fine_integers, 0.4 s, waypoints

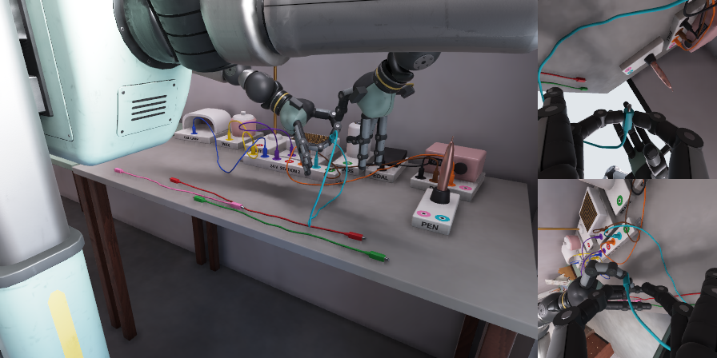R 468 -265 990, 33 60 -73, -33 -65 -68, 40, tips 0 -30 145, 23 102 129, 0 28 147, -23 103 129. L 482 -231 946, 1 -88 -47, 77 -30 56, 8, tips 0 15 129, 23 -92 138, 0 -11 131, -23 -91 138. Base. Camera -255 -529 1180, 77 50 -39, 54 -84 -1
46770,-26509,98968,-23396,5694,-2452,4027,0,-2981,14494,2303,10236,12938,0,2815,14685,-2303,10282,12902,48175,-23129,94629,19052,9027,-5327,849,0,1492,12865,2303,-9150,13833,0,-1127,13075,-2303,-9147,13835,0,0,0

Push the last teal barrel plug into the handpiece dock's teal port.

46779,-26523,98953,-23405,5696,-2449,3988,0,-2994,14489,2303,10243,12931,0,2823,14680,-2303,10217,12893,48288,-23548,94556,19002,8998,-5279,0,0,1235,12772,2303,-9185,13831,0,-629,12833,-2303,-9210,13807,15,-4,0
